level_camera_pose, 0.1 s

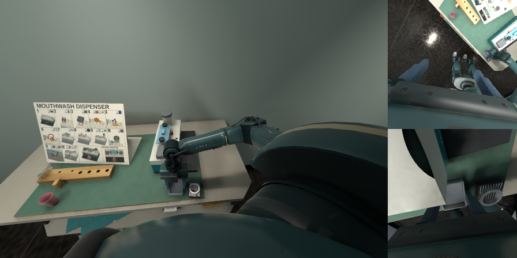R -80 582 263, 0 98 -21, 100 0 3, 60. L -436 -2 54, 0 100 0, 82 0 57, 110. Base. Head -35 42. Camera 618, 0 67 74, 100 0 0
R480646316500598479600500503060 L391500264500600500582500557110 B500500500 E500500

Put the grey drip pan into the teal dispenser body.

R480646316500598479600500503052
